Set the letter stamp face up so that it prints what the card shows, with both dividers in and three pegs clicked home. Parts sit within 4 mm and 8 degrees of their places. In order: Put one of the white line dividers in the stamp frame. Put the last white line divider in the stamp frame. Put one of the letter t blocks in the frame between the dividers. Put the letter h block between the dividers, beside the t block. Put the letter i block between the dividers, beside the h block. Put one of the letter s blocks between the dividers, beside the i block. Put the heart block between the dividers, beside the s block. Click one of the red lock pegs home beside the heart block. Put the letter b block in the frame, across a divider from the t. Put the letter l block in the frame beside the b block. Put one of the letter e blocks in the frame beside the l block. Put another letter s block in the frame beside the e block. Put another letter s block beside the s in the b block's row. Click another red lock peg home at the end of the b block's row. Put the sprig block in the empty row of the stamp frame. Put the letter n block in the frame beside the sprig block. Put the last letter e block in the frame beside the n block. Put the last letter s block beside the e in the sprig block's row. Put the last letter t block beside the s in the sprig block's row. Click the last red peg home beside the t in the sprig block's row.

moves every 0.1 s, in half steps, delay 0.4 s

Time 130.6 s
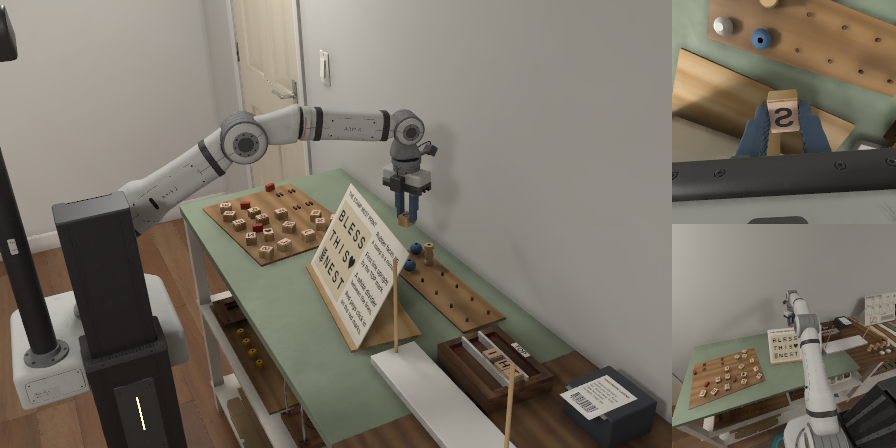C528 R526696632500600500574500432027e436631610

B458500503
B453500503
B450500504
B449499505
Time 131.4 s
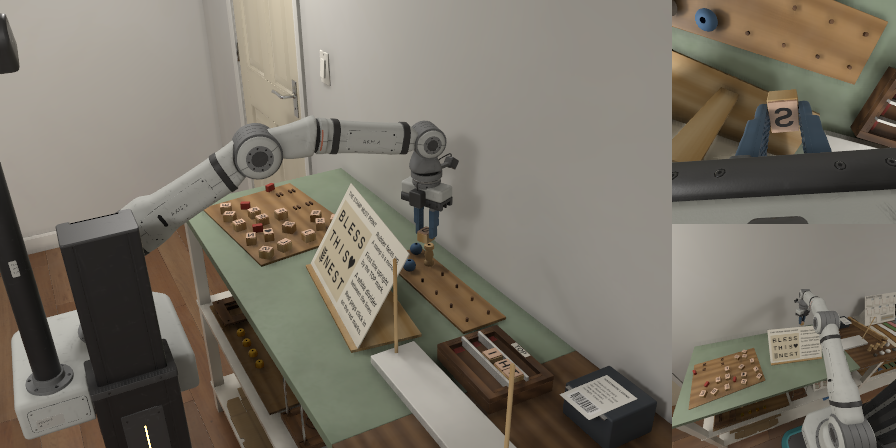C528 R536696609500600500574500432027e447631586

B466498501
B474498499
B482498497
hold
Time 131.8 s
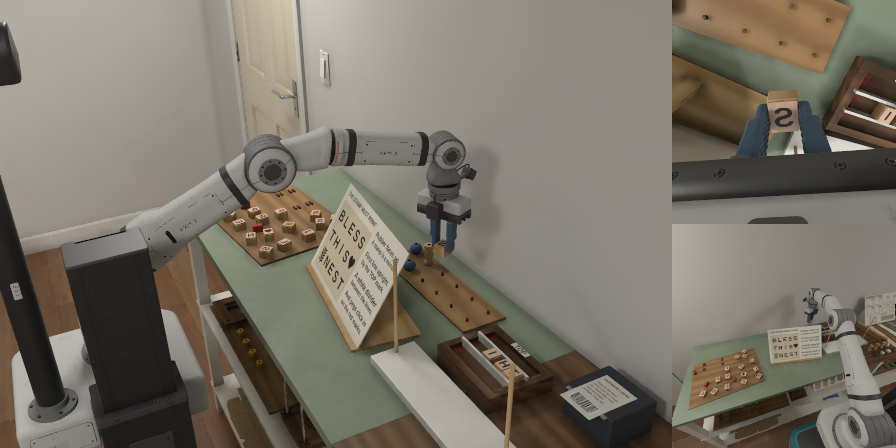C528 R544696593499600500575500433027e454631569

hold
hold
hold
hold
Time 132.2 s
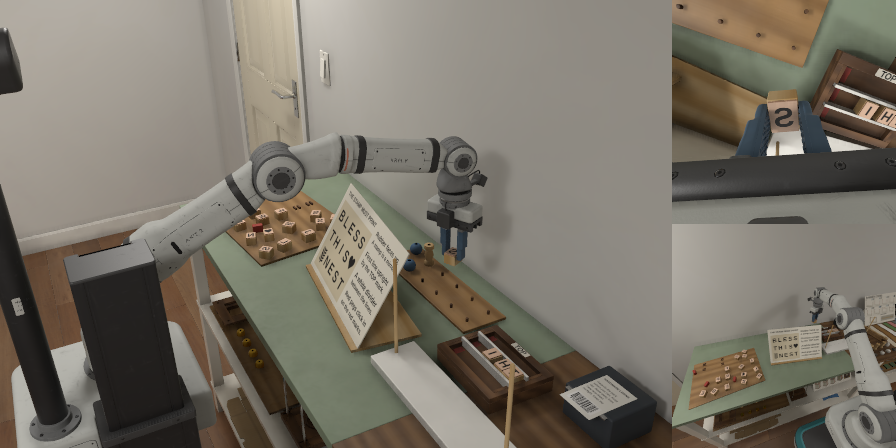C528 R548696585500600500575500434027e459631560

R507516481502508498500 B500500500
R517538456501518496500
R529564424505530493500
R536580406506536491500
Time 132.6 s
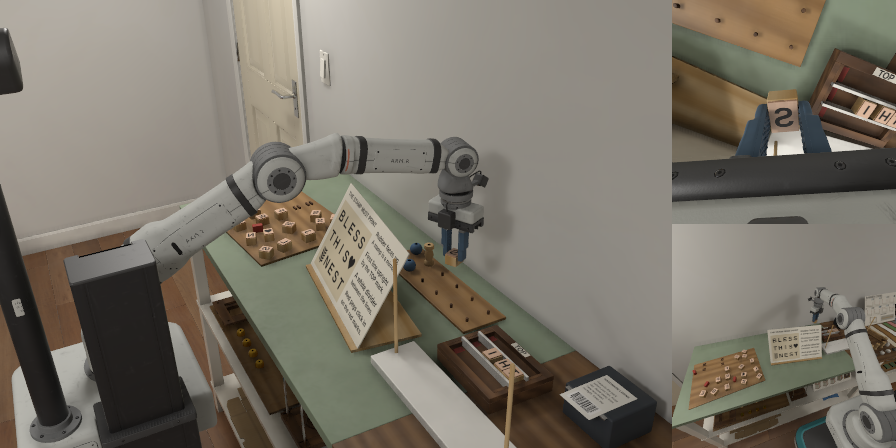C528 R548696584500600500575500434027e459631560

R537586398508540488500
R537584400506540489500
R532568417506534491500
R522552443505524495500
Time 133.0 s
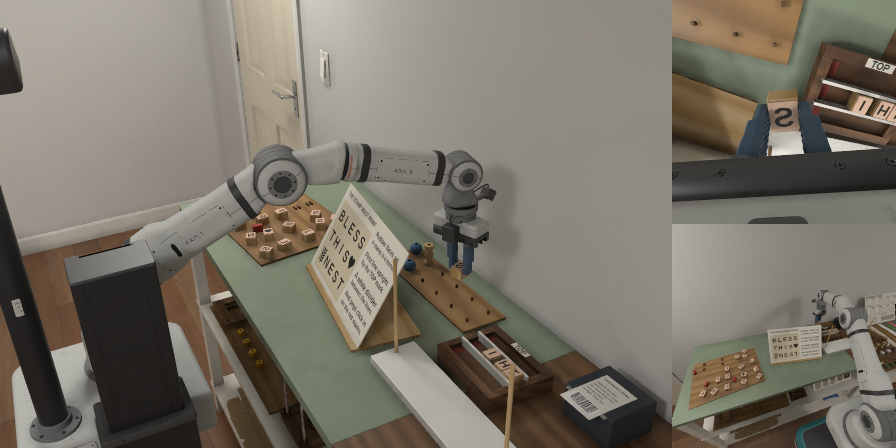C528 R551703576502600501567499426027e460631555

R511534472502512498500
R502530489
R500516500500500498500
hold
